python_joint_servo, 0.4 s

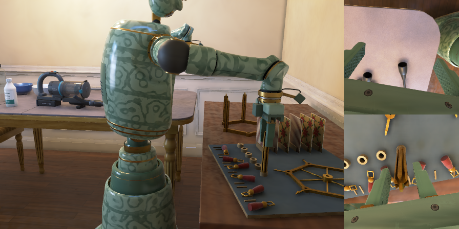R joints 94 105 -93 109 118 -98 44, 318 -561 126, 0 0 -100, -17 -99 0, 36. L joints 21 86 8 130 149 -135 62, 341 392 241, 1 0 -100, -50 -87 0, 110. Torso joints 276. Base. Camera -174 -1359 435, 23 94 -25, 97 -24 1
right.servo_j([1.649, 1.825, -1.626, 1.894, 2.064, -1.708, 0.760])
right.gripper.move(0.036)
left.servo_j([0.360, 1.499, 0.139, 2.269, 2.606, -2.356, 1.080])
left.gripper.move(0.110)
torso.move(0.276)
base.move(0.000, 0.000, 0.000)

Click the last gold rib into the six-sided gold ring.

right.servo_j([1.648, 1.823, -1.625, 1.892, 2.066, -1.709, 0.755])
right.gripper.move(0.000)
left.servo_j([0.362, 1.500, 0.136, 2.269, 2.605, -2.354, 1.079])
